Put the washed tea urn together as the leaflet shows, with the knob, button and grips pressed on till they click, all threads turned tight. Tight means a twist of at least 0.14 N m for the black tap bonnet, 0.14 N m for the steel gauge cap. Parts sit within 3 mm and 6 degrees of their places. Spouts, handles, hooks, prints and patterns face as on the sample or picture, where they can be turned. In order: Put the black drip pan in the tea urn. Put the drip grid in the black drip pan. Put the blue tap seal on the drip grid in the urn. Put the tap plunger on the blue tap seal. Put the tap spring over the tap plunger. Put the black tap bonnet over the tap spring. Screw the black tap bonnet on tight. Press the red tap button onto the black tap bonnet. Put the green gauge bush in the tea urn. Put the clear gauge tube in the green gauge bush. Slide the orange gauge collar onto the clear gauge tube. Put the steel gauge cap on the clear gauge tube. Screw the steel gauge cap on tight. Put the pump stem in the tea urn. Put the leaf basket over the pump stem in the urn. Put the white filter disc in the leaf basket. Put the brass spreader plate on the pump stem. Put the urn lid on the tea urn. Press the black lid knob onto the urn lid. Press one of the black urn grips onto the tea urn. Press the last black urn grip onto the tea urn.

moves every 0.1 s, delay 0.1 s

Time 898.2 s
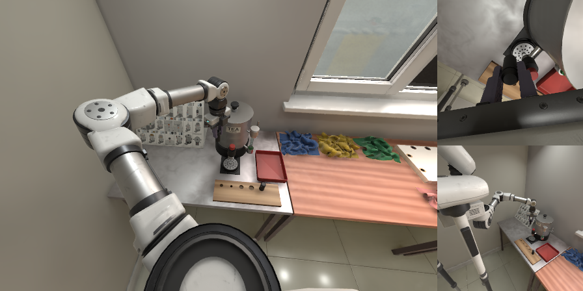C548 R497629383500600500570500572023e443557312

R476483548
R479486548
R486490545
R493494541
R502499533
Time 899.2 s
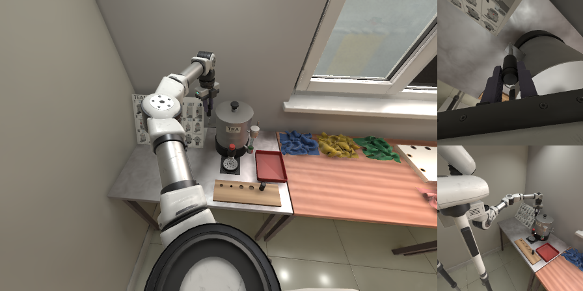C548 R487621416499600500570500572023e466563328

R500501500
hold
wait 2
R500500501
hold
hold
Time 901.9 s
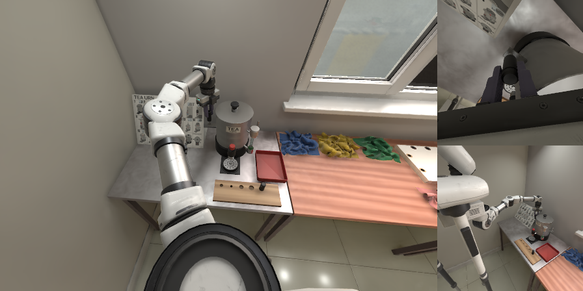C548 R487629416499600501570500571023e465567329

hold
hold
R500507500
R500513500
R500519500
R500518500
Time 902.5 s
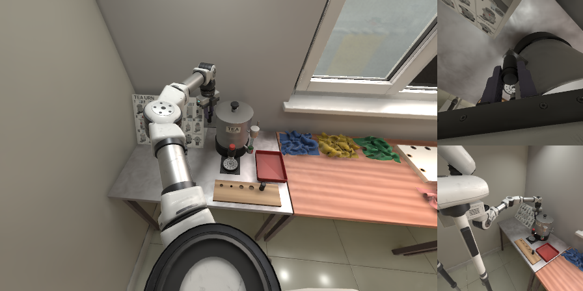C548 R487632416499600500570500571023e465569329

R500516500
R500513500
R500513500
R500516500
hold
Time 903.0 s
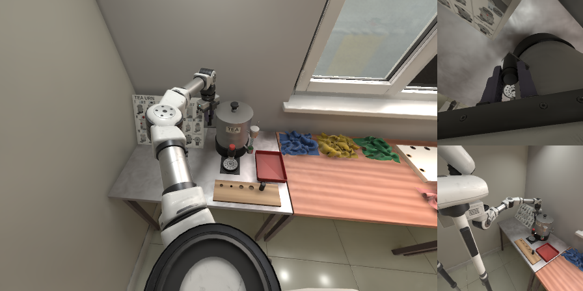C548 R487637417499600501570500571023e465572330

hold
R500512500
R500508500
R500504500
R500502500
hold
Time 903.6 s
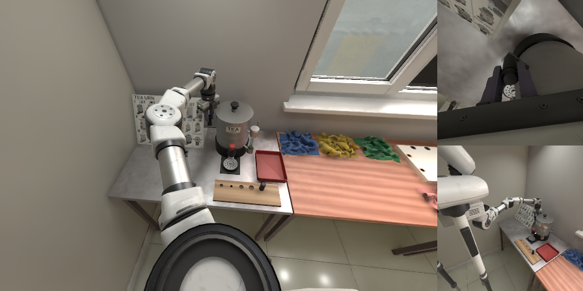C548 R487636417499600501570500571023e465571329

hold
R500501500500500500510
R500501500500500500509
hold
hold
R500501500
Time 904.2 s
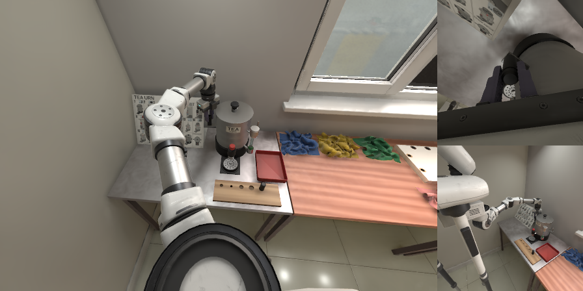C548 R487636416499600501570500571028e465571329

hold
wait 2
R500486500
R500471499
R499459497
R500459493
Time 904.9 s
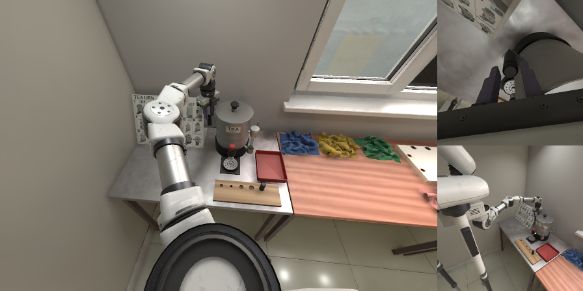C548 R487630416499600501570500571032e465568328

R503462487499499500500
R509466479499499500506
R516473471
R522481465
R528491460500500500500
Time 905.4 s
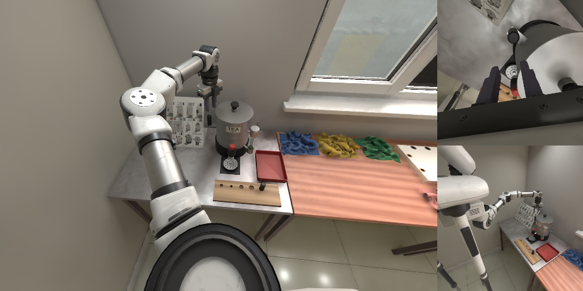C548 R491613406499600501570500572032e459557324

R533497458
R536504456500500500500
R537509455
R537515456
R536520458
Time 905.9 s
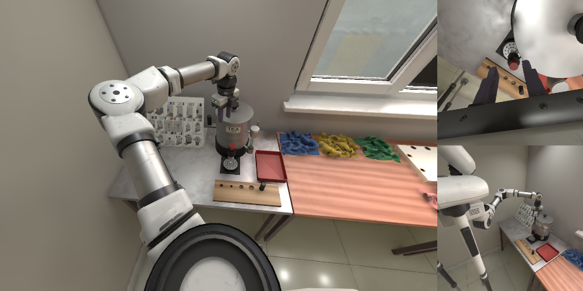C548 R508613385499600502570500572038e451550316

R536526461
R535530463
R534534466
R533537467
R532539469
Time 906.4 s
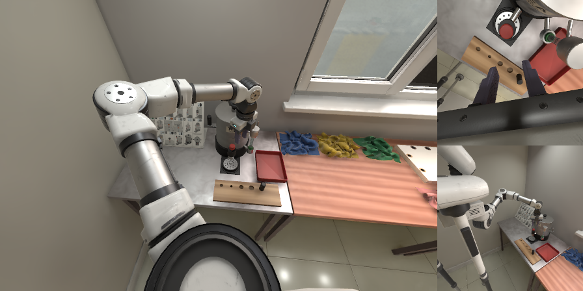C548 R526628367499600502570500572038e452551317

R531540469e512518514
R530541470499501499500
R529542471
R528542473
R526542474
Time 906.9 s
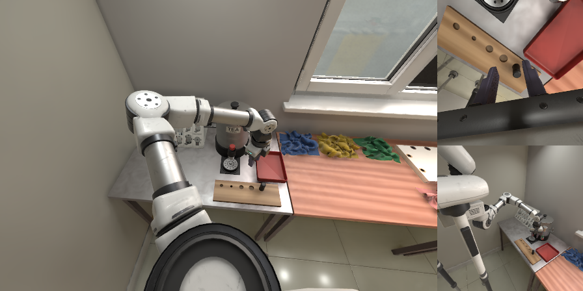C548 R541648352500600501570500571038e460560325

R524540475
R522536478
R518530482
R514524486
R508514492
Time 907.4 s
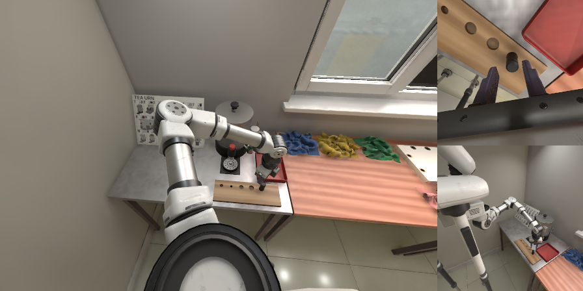C548 R552667342500600501570500571038e471570331

hold
R500500500
hold
hold
R500510501
R500520501
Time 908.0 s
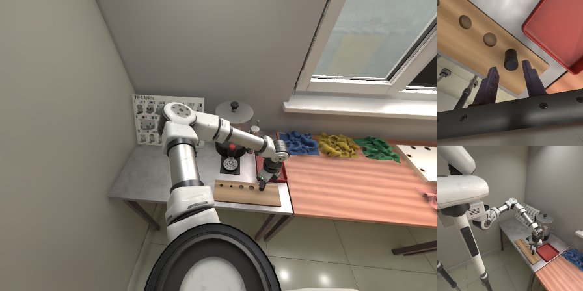C548 R554669340500600501570500571038e473572332

R500525500
R500521500500500500462
R501514500
R501506500
hold
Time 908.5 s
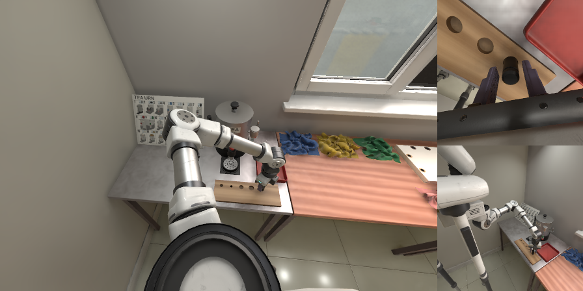C548 R554679341500600501570500571038e475578333

hold
hold
hold
hold
hold
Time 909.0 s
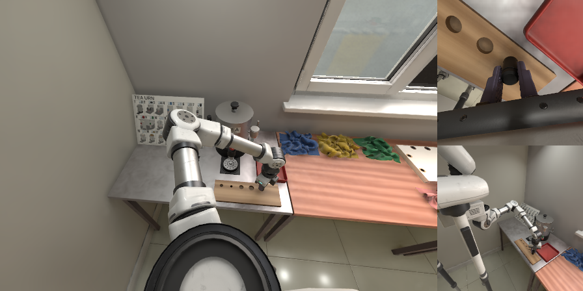C548 R554679340500600501570500571023e475578333

hold
R500491500
R500480502
R502469509501500500500
R504464517501500501500
R506460526
R508458533501500501500
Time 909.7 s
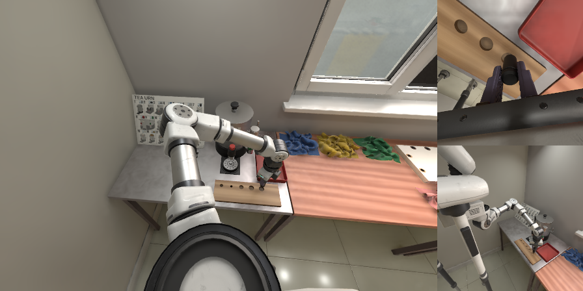C548 R555668344500600501570499571023e474572332

R508457537
R507458539501500501500
R506459542
R506461544
R504463547
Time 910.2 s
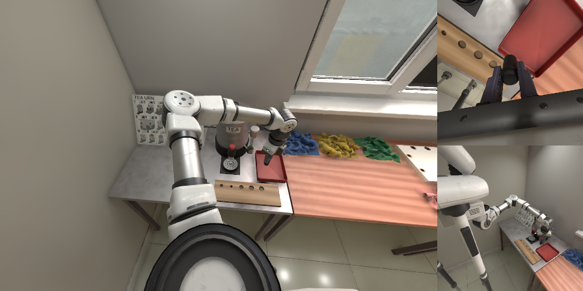C548 R558647362498600502570500571023e478563332

R502465547500500500500
R500467549
R498469549500500500500
R495472550
R492475549
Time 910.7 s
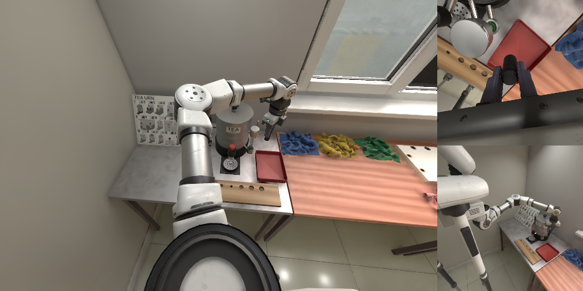C548 R558629385498600501570500571023e486560333

R490480547500500500500
R489486543
R489495536500500500500
R491501528
R494503516
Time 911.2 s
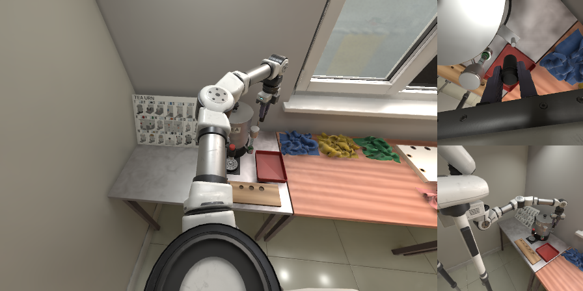C548 R553620407499600500570501571023e500563335

hold
hold
R500500500500500499500
hold
hold
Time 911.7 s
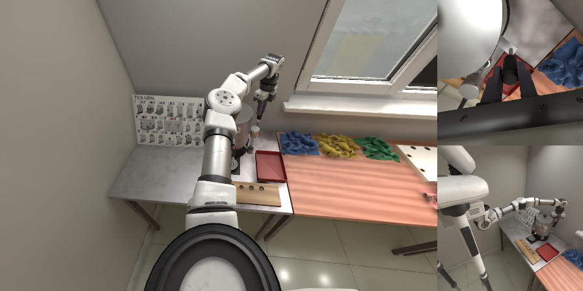C548 R552621411499600501570500571023e503564335

R501506500
R501511500499500500500
R500512500
R500509501
R500505500
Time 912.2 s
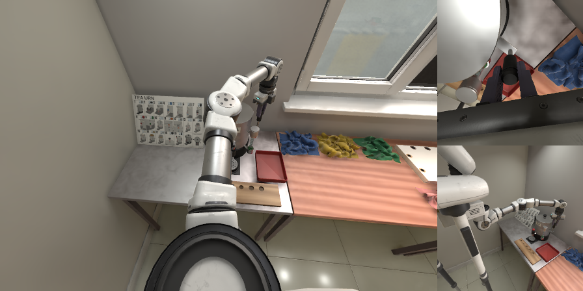C548 R552624411499600500570501571023e503566336

R500504500
R500504500
R500505500
R500507499
R500509500
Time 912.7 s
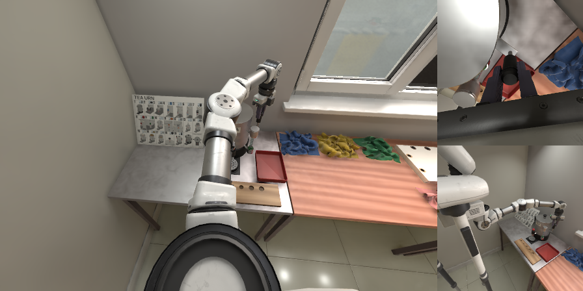C548 R552627411499600500570501571023e503567336

R500507500
hold
hold
hold
R500506500
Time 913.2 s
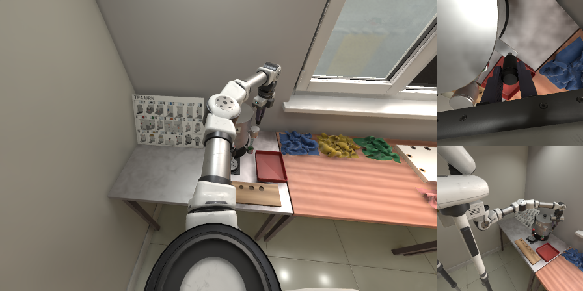C548 R552629411499600500570501571023e503569336

R500513500
R500519500
R500519500
R500516500
R500513500
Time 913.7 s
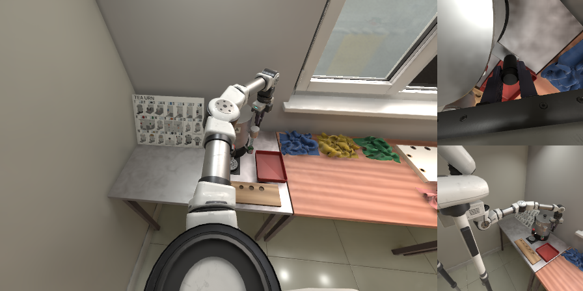C548 R552637411499600500570501571023e503572336

R500513500
R500516500
R500517500
hold
R500512500
R500508500
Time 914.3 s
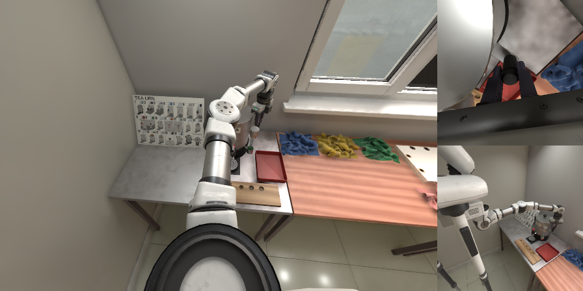C547 R552637412500600500570500571023e503573337

R500505500
R500502500
hold
hold
R500502500500500500510
R500502500500500500509
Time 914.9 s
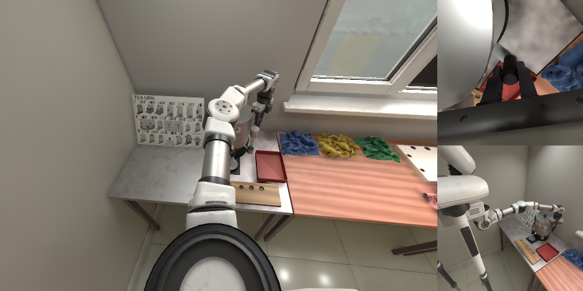C548 R552637411500600500570500571023e503572336

hold
hold
hold
hold
hold
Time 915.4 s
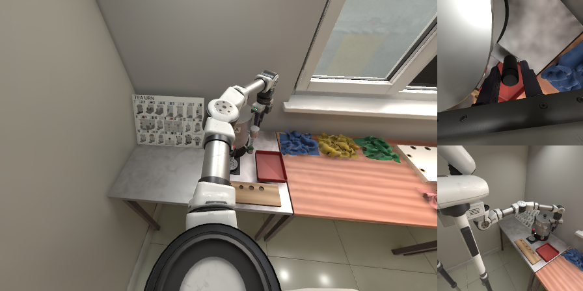C548 R552637411500600500570500571032e502572336

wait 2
R500493500
R500486500
R500479500
R499476498
R497474486
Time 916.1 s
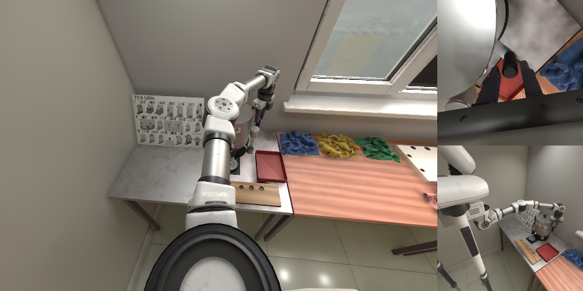C548 R552631411500600500570500571032e502570336

R494473472
R489473459
R487474455500500500540
R487478456500500500540
R489482463499500500540
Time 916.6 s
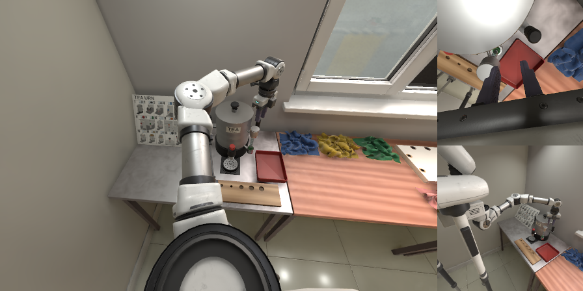C548 R548618395499600501571500571032e486558333

R493490477499500500540
R497496491499500500540
R500501498499500500534
hold
hold
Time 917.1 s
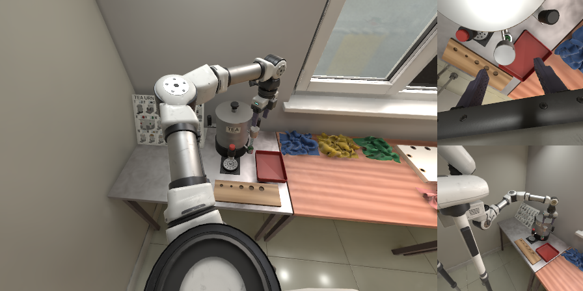C548 R546615387499600501570500571072e477553329

hold
hold
hold
hold
hold
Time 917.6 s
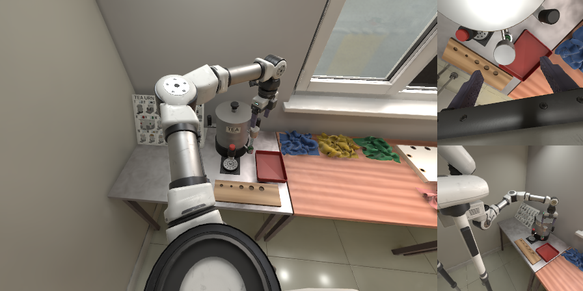C548 R546615387499600500570500571090e477553329

hold
hold
hold
hold
